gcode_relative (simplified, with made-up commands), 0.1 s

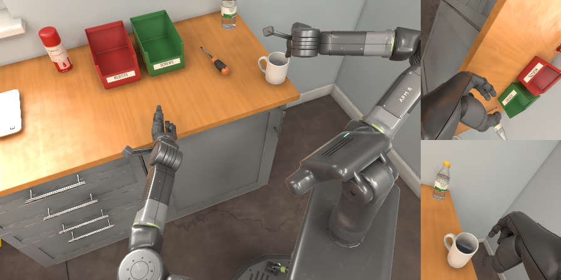R 285 -597 200, 19 -30 -94, 6 -95 31, 22, tips 15 21 124, 15 73 125, 7 44 74, -10 41 65, -22 40 59. L 596 -248 112, 45 -87 20, -24 10 97, 30, tips 15 -24 124, 24 -69 125, 6 -69 126, -10 -40 66, -22 -39 60. Camera 156 308 902, 25 -53 -81, -92 -40 -3

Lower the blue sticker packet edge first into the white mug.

T1 G91 G1 X-0.5 Y0.7 Z0.2 A-0.5 B-0.2 C0.0 S21.6
T2 G91 G1 X0.0 Y0.0 Z0.0 A0.0 B0.0 C0.0 S29.8
